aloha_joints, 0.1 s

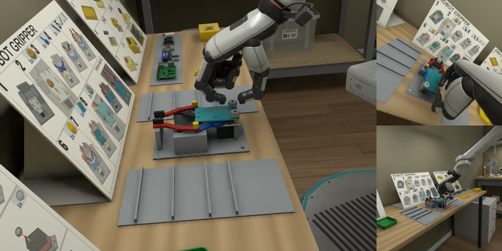R joints -8 2 127 -59 32 69, 582 11 865, 2 -1 -100, 89 -46 2, 9, tips 24 45 155, 25 89 157, 9 62 106, -14 57 94, -30 55 85. Torso joints 411. Camera 914 695 1255, -28 -82 -50, -93 36 -9
[-0.143, 0.032, 2.225, -1.035, 0.558, 1.200, 0.07, 0.024, 0.045, 0.155, 0.025, 0.089, 0.157, 0.009, 0.062, 0.106, -0.014, 0.057, 0.094, -0.030, 0.055, 0.085, 0.411]

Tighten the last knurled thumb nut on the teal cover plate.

[-0.075, 0.004, 2.258, -0.846, 0.371, 0.932, 0.07, 0.024, 0.045, 0.155, 0.025, 0.089, 0.157, 0.009, 0.062, 0.106, -0.014, 0.057, 0.093, -0.030, 0.055, 0.084, 0.411]
